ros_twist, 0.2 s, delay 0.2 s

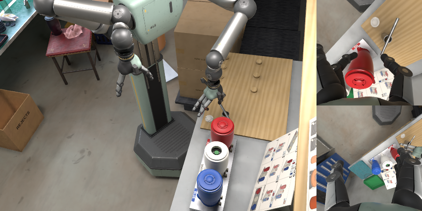R 383 -351 1368, -1 0 -100, 0 100 0, 126, tips 0 -75 145, 23 74 147, 0 74 147, -23 74 147. L 485 5 1014, 0 0 -100, 19 98 0, 57, tips 0 38 145, 23 -102 129, 0 -37 146, -23 -102 129. Base. Camera 1227 -748 2300, -56 33 -76, 62 77 -12

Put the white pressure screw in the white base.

right_twist: {linear: {x: 0.000, y: 0.000, z: 0.000}, angular: {x: 0.00, y: 0.00, z: 0.00}}
right_gripper: {position: 0.126}
right_thumb: {thumb_x: 0.000, thumb_y: 0.000, thumb_z: 0.000}
right_index: {index_x: 0.000, index_y: 0.000, index_z: 0.000}
right_middle: {middle_x: 0.000, middle_y: 0.000, middle_z: 0.000}
right_ring: {ring_x: 0.000, ring_y: 0.000, ring_z: 0.000}
left_twist: {linear: {x: -0.124, y: 0.069, z: -0.197}, angular: {x: -0.03, y: 0.00, z: 0.17}}
left_gripper: {position: 0.058}
left_thumb: {thumb_x: 0.000, thumb_y: 0.000, thumb_z: 0.000}
left_index: {index_x: 0.000, index_y: 0.000, index_z: 0.000}
left_middle: {middle_x: 0.000, middle_y: 0.000, middle_z: 0.000}
left_ring: {ring_x: 0.000, ring_y: 0.000, ring_z: 0.000}
cmd_vel: {linear: {x: 0.000, y: 0.000}, angular: {z: 0.00}}
